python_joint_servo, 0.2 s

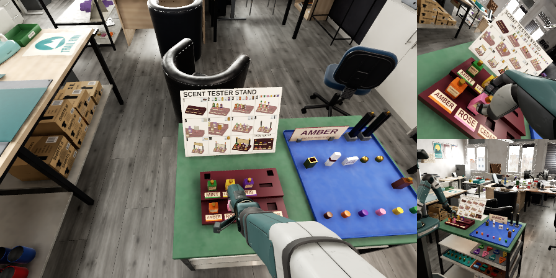R joints -90 27 130 -15 0, 41 482 84, 0 3 -100, -1 100 3, 17, tips 15 31 124, 22 63 125, 4 64 125. Torso joints 692. Base. Head 87 53. Camera -56 247 776, 3 61 -80, 100 -5 0
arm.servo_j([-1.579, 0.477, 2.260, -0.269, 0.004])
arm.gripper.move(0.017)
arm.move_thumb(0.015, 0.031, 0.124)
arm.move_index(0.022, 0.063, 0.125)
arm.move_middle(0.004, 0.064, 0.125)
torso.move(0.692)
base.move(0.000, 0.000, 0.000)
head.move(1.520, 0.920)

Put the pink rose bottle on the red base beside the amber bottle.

arm.servo_j([-1.577, 0.488, 2.261, -0.281, 0.002])
arm.gripper.move(0.002)
arm.move_thumb(0.016, 0.046, 0.120)
arm.move_index(0.021, 0.052, 0.122)
arm.move_middle(0.004, 0.058, 0.123)
